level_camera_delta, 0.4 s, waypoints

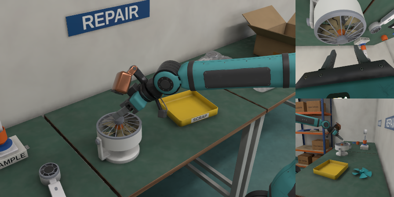R -94 578 871, -70 67 22, -30 0 -95, 56. Camera 1559, 0 52 85, 100 0 0

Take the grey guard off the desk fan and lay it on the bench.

R494529503
